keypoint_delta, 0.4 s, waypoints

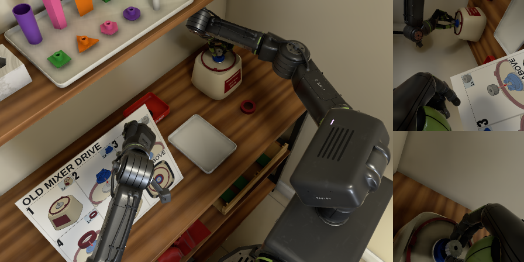R 94 981 979, -1 100 0, 82 0 57, 18, tips 16 30 124, 24 64 125, 6 62 124, -11 43 56, -22 41 51. L -162 850 514, -58 72 37, -53 0 -85, 30, tips 15 -15 124, 15 -78 126, 7 -43 74, -10 -40 66, -21 -39 60. Base. Camera 1144, 1 84 55, 100 -1 0

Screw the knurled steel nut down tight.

R501499502521501467478501529t499492500i500507500m500508501r500498504l500500503 L501500500502500505497500497t500500500i500500500m500500500r500500500l500500499 B500500500
